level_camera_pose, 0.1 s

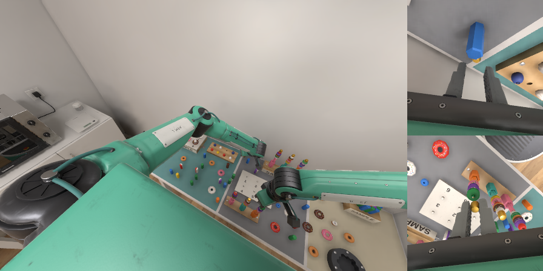R 246 601 164, 0 100 0, -95 0 -31, 13. L 276 753 511, -2 88 47, -100 1 -5, 28. Base. Camera 791, 0 75 67, 100 0 0
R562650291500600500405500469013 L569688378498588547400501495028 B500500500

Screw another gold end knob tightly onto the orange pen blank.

R562651290500600500405500469008
